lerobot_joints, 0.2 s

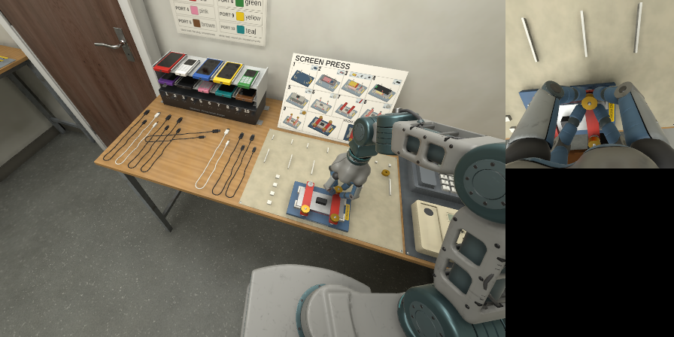R joints 83 -99 21 107 0 51 168, 440 -60 57, 0 0 -100, -88 -48 0, 25, tips 0 -22 157, 21 0 158, 0 22 158, -23 0 158. Torso joints 530. Base. Camera 13 173 690, 59 8 -80, 13 -99 0
{"j1.pos": 82.8, "j2.pos": -99.0, "j3.pos": 21.4, "j4.pos": 107.4, "j5.pos": -0.1, "j6.pos": 51.5, "j7.pos": 167.5, "grip.pos": 16, "thumb_x.pos": 0.0, "thumb_y.pos": -21.8, "thumb_z.pos": 156.6, "index_x.pos": 21.4, "index_y.pos": 0.0, "index_z.pos": 157.7, "middle_x.pos": 0.0, "middle_y.pos": 22.4, "middle_z.pos": 158.2, "ring_x.pos": -22.6, "ring_y.pos": 0.0, "ring_z.pos": 157.6, "t1.pos": 529.7, "forward.pos": 0.0, "left.pos": 0.0, "turn_left.pos": 0.0}

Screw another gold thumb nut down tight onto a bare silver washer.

{"j1.pos": 82.8, "j2.pos": -99.0, "j3.pos": 21.3, "j4.pos": 107.4, "j5.pos": -0.1, "j6.pos": 51.5, "j7.pos": 167.2, "grip.pos": 26, "thumb_x.pos": 0.0, "thumb_y.pos": -29.8, "thumb_z.pos": 157.6, "index_x.pos": 30.4, "index_y.pos": 0.0, "index_z.pos": 157.7, "middle_x.pos": 0.0, "middle_y.pos": 31.5, "middle_z.pos": 157.4, "ring_x.pos": -30.8, "ring_y.pos": 0.0, "ring_z.pos": 156.7, "t1.pos": 529.7, "forward.pos": 0.0, "left.pos": 0.0, "turn_left.pos": 0.0}
